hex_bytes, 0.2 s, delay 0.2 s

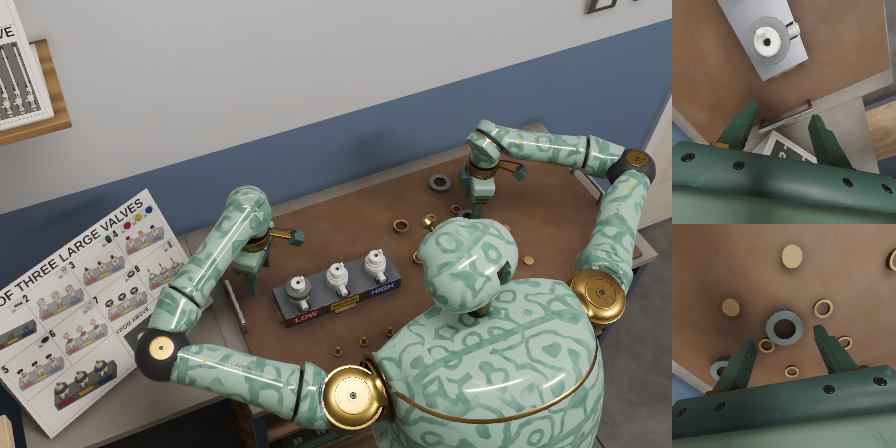R 326 1277 1096, -1 100 0, 1 0 -100, 69. L -149 1198 839, 1 100 1, -27 1 -96, 62. Base. Camera 1348, 0 78 63, 100 -1 0

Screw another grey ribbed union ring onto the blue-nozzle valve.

8008008008008008005FB8008008008008008006EC800800800
